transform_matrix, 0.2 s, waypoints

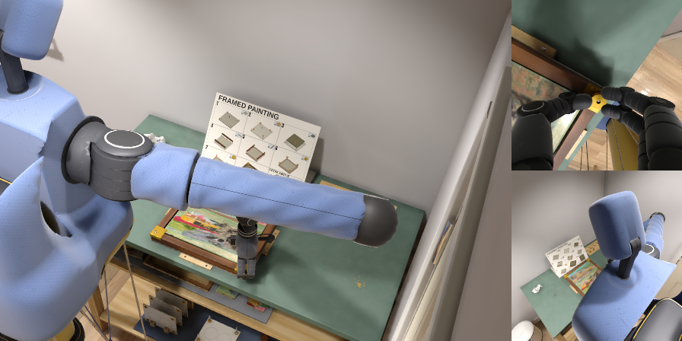R 379 -417 47, 0 0 -100, -89 -45 0, 13, tips 0 -18 158, 15 15 160, -15 18 161. Base. Camera -646 -862 1571, 66 28 -70, 43 -90 5
matrix: 0.451 -0.892 -0.003 0.379 -0.892 -0.451 -0.001 -0.417 -0.001 0.003 -1.000 0.047; gripper: 0.013; thumb: 0.000 -0.018 0.158; index: 0.015 0.015 0.160; middle: -0.015 0.018 0.161
base: 0.000 0.000 0.000

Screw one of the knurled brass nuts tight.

matrix: 0.040 -0.999 -0.004 0.380 -0.999 -0.040 0.002 -0.416 -0.002 0.004 -1.000 0.047; gripper: 0.000; thumb: 0.000 -0.013 0.156; index: 0.015 0.010 0.157; middle: -0.015 0.010 0.157
base: 0.000 0.000 0.001
